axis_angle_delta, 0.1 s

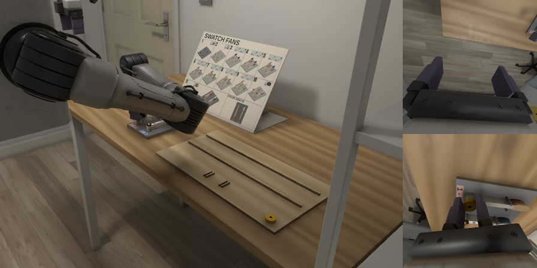R 403 136 51, 0 0 -100, 93 36 0, 24. L 332 443 304, 0 0 -100, 0 -100 0, 94. Base. Camera -146 -890 538, 56 70 -44, 78 -63 0

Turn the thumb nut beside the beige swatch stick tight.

right position: 0.0 0.0 0.0; rotation: 0.21 0.21 0.95 0.1; gripper: 3.9
left position: 0.0 0.0 0.0
base: 0.0 0.0 0.0
